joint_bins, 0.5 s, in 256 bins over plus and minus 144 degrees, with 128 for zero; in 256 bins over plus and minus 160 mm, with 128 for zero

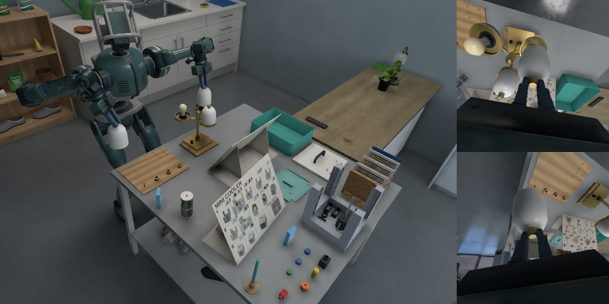R joints 131 67 -102 100 110 -87 2, 464 -313 412, 35 25 -90, -55 83 1, 18. L joints 119 69 -89 123 -78 99 -126, 383 283 349, 25 0 -97, 1 100 1, 18. Torso joints 365. Base. Camera 1509 -850 1193, -49 60 -63, 74 67 8

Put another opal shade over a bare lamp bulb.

128 128 128 128 128 128 128 0 127 129 128 129 128 127 129 0 128 128 128 128
